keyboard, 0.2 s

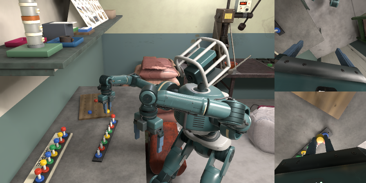R -195 653 1205, 0 100 1, 61 -1 79, 26. L 40 520 691, 0 100 0, 70 0 -72, 110. Base. Camera 752, 0 40 92, 100 0 0

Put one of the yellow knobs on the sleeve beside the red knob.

R> d16 r4 s35 x5
